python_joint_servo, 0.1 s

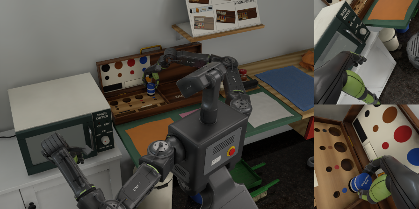R joints 102 42 -91 87 -95 63 -157, 592 -169 85, 0 0 -100, 91 42 0, 37, tips 16 20 124, 24 72 125, 6 71 125, -10 43 56, -22 42 51. L joints 90 114 -63 110 123 -93 -42, 236 473 122, -7 6 -100, -70 71 9, 96, tips 15 12 123, 21 -106 124, 4 -106 125, -13 -107 122, -28 -104 102. Torso joints 279. Base. Camera -673 814 1056, 64 -52 -57, -63 -78 0
right.servo_j([1.782, 0.737, -1.590, 1.513, -1.662, 1.096, -2.745])
right.gripper.move(0.037)
right.move_thumb(0.016, 0.020, 0.124)
right.move_index(0.024, 0.072, 0.125)
right.move_middle(0.006, 0.071, 0.125)
right.move_ring(-0.010, 0.043, 0.056)
right.move_little(-0.022, 0.042, 0.051)
left.servo_j([1.569, 1.998, -1.091, 1.917, 2.153, -1.621, -0.732])
left.gripper.move(0.096)
left.move_thumb(0.015, 0.012, 0.123)
left.move_index(0.021, -0.106, 0.124)
left.move_middle(0.004, -0.106, 0.125)
left.move_ring(-0.013, -0.107, 0.122)
left.move_little(-0.028, -0.104, 0.102)
torso.move(0.279)
base.move(0.000, 0.000, 0.000)

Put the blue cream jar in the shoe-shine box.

right.servo_j([1.778, 0.738, -1.592, 1.518, -1.667, 1.092, -2.740])
right.gripper.move(0.022)
right.move_thumb(0.017, 0.044, 0.118)
right.move_index(0.022, 0.061, 0.122)
right.move_middle(0.006, 0.059, 0.121)
right.move_ring(-0.010, 0.042, 0.056)
right.move_little(-0.021, 0.041, 0.052)
